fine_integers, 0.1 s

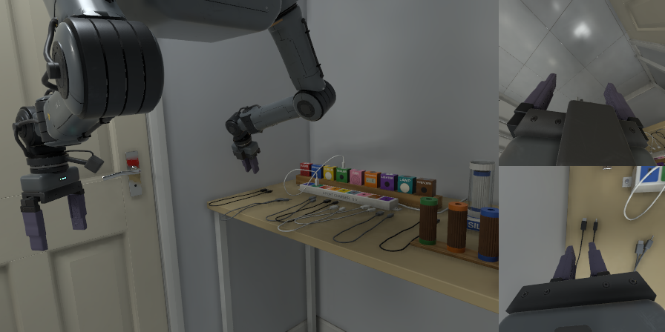R 398 -541 110, 15 -45 -88, -99 -12 -11, 27. L 160 241 143, 0 0 -100, 50 -87 0, 94. Base. Camera -570 451 375, 69 -70 -18, -72 -70 -6
39757,-54051,10950,20926,-19117,6254,2708,16011,24065,14264,30318,8133,-71,9400,0,0,0

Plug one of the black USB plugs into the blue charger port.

40405,-54885,9038,18872,-18431,7126,2708,16026,24108,14269,30327,8135,-68,9400,-1,1,1
